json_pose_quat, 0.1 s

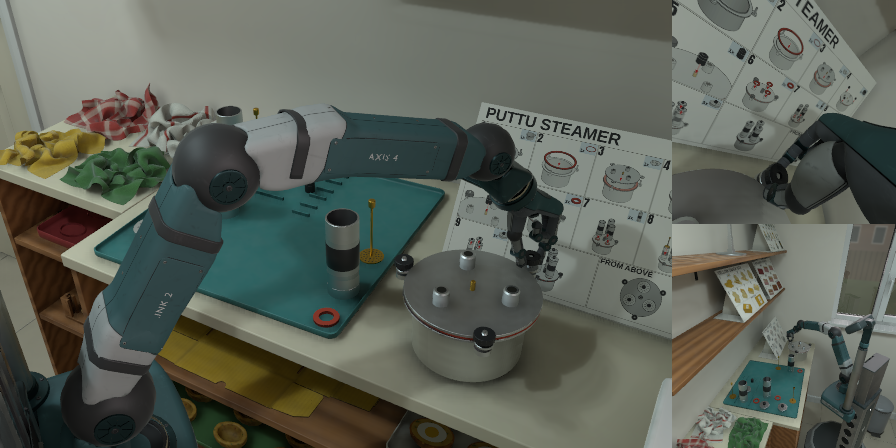R 699 -27 136, 0 -7 -100, 100 3 0, 12, tips 14 28 124, 15 65 125, 7 45 62. Base. Camera 60 -690 781, 35 75 -56, 90 -43 -2
{"arm": {"position": [0.699, -0.027, 0.136], "rotation": [0.024, 0.696, 0.717, -0.024], "gripper": 0.012, "thumb": [0.014, 0.028, 0.124], "index": [0.015, 0.065, 0.125], "middle": [0.007, 0.045, 0.062]}, "base": [0.000, 0.000, 0.000]}

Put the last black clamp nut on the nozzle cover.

{"arm": {"gripper": 0.000, "thumb": [0.014, 0.031, 0.124], "index": [0.015, 0.063, 0.125]}, "base": [0.000, 0.000, 0.001]}
